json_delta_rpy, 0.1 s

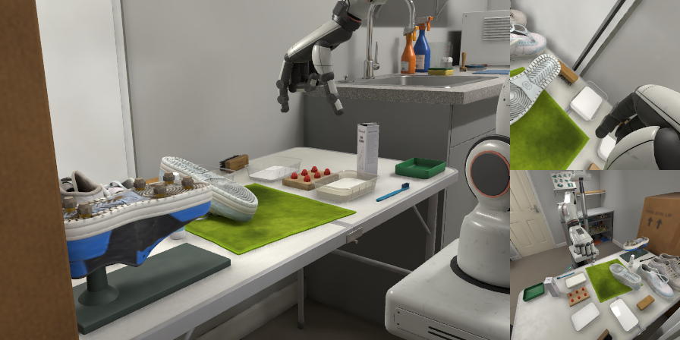R 526 -77 932, 0 0 -100, 99 15 0, 82, tips 21 -7 177, 22 131 178, 8 62 105, -15 57 94, -31 55 85. Base. Camera -164 844 1072, 66 -71 -24, -73 -68 -3

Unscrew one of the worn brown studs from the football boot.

{"arm": {"position": {"x": 0.0, "y": 26.3, "z": 2.5}, "rotation": {"roll": 0.0, "pitch": -0.1, "yaw": 5.4}, "grip": 0.52, "index": {"index_x": 0.0, "index_y": -5.1, "index_z": 0.0}}}
